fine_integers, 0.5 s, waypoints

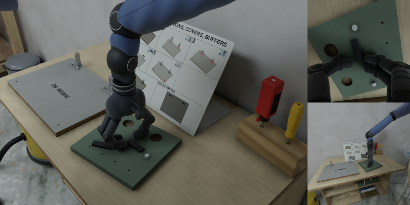R 556 -280 24, 0 0 -100, -75 66 0, 28, tips 0 -26 158, 15 25 160, -15 24 160. Base. Camera -70 -589 662, 76 28 -59, 33 -94 -1
55578,-28032,2402,12961,-28591,26,2778,0,-2593,15816,1517,2450,16023,-1517,2420,16030,0,0,0

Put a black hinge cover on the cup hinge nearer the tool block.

55586,-28057,2372,12967,-28610,24,1834,0,-2193,15916,1517,1950,16023,-1517,1920,16030,-2,12,0
